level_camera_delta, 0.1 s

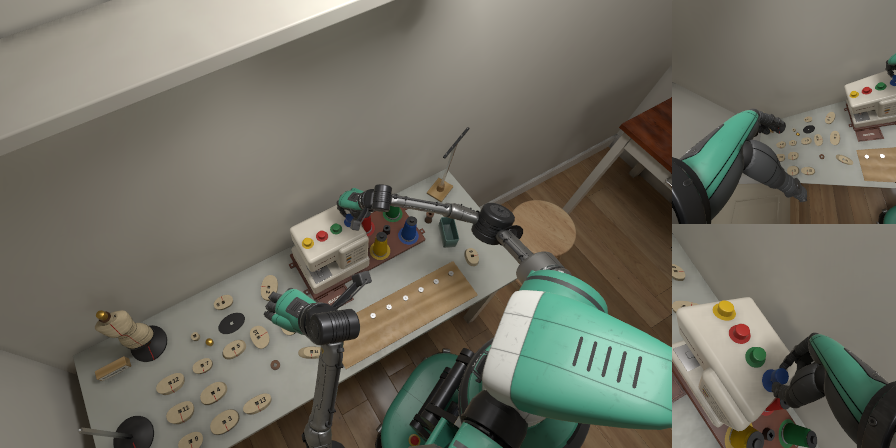R -2 1238 701, 0 100 2, -80 -1 60, 11, tips 15 28 124, 15 63 125, 7 45 62, -10 42 56, -22 42 51. L -101 890 270, 0 100 0, 79 0 -61, 96, tips 15 12 123, 21 -106 124, 4 -106 125, -13 -107 122, -28 -104 102. Base. Camera 1507, -3 88 48, 100 4 0

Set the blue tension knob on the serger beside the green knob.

R501503501499500499489t501514496i502487496m500500500r500500500l501499501 L500500500 B500500500
